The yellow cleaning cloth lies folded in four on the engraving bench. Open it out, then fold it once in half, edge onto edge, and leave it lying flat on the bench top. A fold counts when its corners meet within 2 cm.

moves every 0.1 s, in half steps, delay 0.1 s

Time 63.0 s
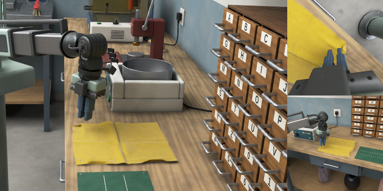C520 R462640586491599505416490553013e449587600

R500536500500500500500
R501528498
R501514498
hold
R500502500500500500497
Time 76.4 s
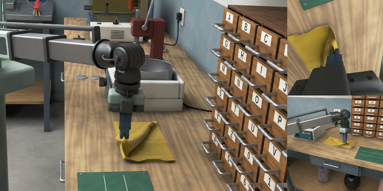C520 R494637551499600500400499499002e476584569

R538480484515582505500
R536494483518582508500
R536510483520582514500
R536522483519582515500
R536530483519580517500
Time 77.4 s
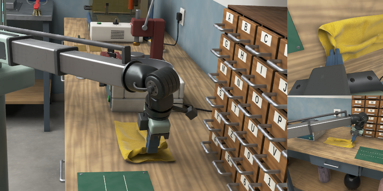C520 R512644543495594534482466592002e498591543

R508514497500504500500
R503506499
hold
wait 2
R500500500500500500516
hold
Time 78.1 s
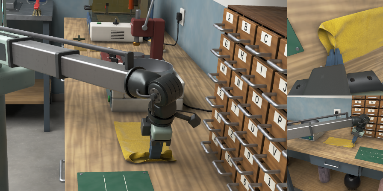C520 R514646543495594534485466593002e500594541

hold
hold
hold
hold
R501498498500500500504
R501492487492500499500
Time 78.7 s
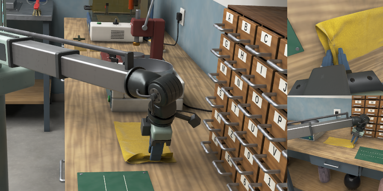C520 R514646543495594534485466593018e500594541

R503484475486500498508
R502460470479500497500
R495440472479500497510
R459430479479500497500
R420438483484500497511
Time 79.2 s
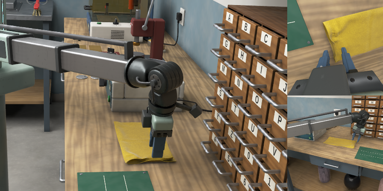C520 R514639537497598522485478596039e499586543

R395448490486500498500
R386454490486500498511
R386456490486500498500
R388456491487500499509
R396460492489500500500
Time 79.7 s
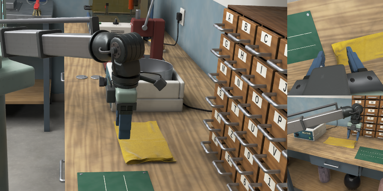C520 R489625534499600508484492598060e474572548

R411466493489500500500
R433476494492500499500
R462486496496500500500
R481492498
R494498499499500502503
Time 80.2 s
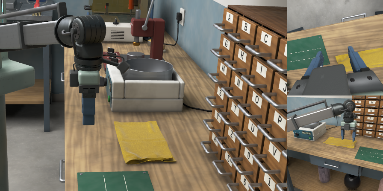C520 R469617532501600500485500599068e454566552

R500500500
hold
hold
hold
hold
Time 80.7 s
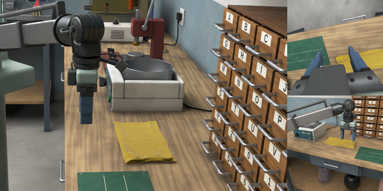C520 R468617532500600500485500599071e454565552

hold
R502486501498500499495
R507476503498498499481
R536486512496498498500
R567510522495498498468
R591536532494498499500
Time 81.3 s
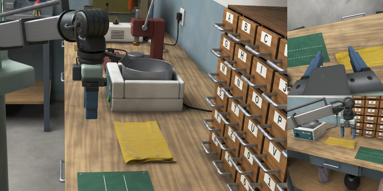C520 R473614534501600498484502599065e456563553

R600556536494498499466
R606568537494498499500
R601566535494498499473
R603566535495498498500
R589558531495498498488
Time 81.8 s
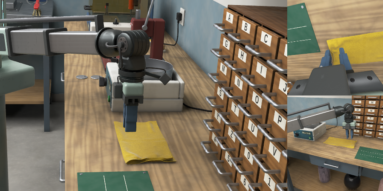C520 R499629543501600493482507598020e479575564

R568556524496498498500
R540552514
R519552506498500499500
R505546502
R500540500
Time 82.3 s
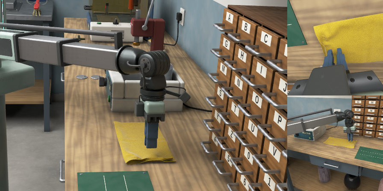C520 R511643547502599490481510598012e492588570

R498530499
hold
R500504500
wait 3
R500502500
hold
hold
R501502498502500501540
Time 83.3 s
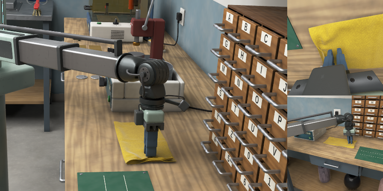C520 R511648547502599490481510598012e492593570

R501502494506500501540
R501502487511500500540
R503502484510500502540
R504502482505500502540
R505502485504500502540
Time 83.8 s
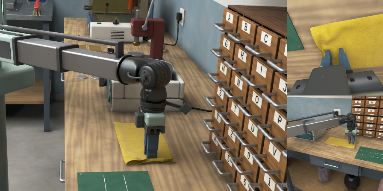C520 R512648545501600496481504598026e493593565

R503502484503500499535
R502502486
R502500486502500501500
R502502490
hold
